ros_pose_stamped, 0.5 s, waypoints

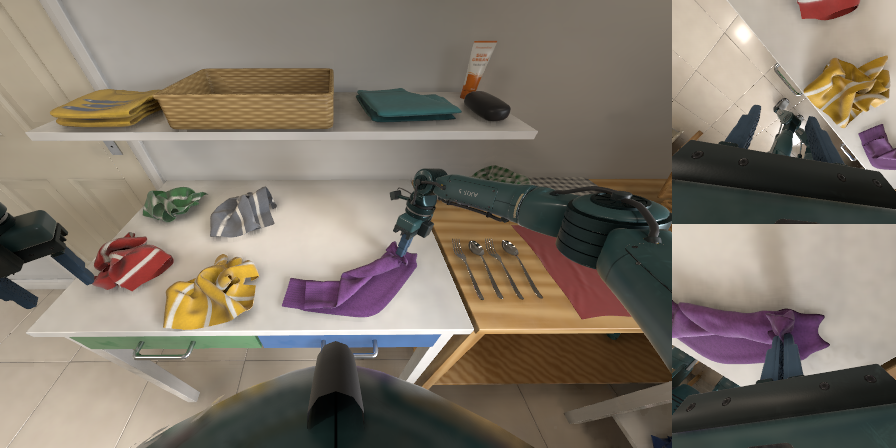R 548 -184 857, -19 18 -97, 68 -68 -26, 3. L 321 443 1034, -2 -1 -100, 59 -81 0, 61. Base. Head 0 43. Camera 112 0 1367, 73 0 -68, 0 -100 0
right_pose: {position: {x: 0.5484, y: -0.1840, z: 0.8573}, orientation: {x: -0.916, y: -0.380, z: 0.051, w: 0.120}}
right_gripper: {position: 0.0028}
left_pose: {position: {x: 0.3211, y: 0.4435, z: 1.0338}, orientation: {x: 0.950, y: 0.312, z: -0.011, w: 0.004}}
left_gripper: {position: 0.0606}
base: {forward: 0.0000, left: 0.0000, turn_left: 0.000}
head: {pan: 0.000, tilt: 0.750}

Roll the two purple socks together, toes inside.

right_pose: {position: {x: 0.5486, y: -0.1843, z: 0.8572}, orientation: {x: -0.916, y: -0.380, z: 0.052, w: 0.121}}
right_gripper: {position: 0.0004}
left_pose: {position: {x: 0.3430, y: 0.4001, z: 1.0367}, orientation: {x: 0.970, y: 0.241, z: -0.012, w: 0.032}}
base: {forward: -0.0003, left: -0.0004, turn_left: 0.000}
head: {pan: 0.002, tilt: 0.748}
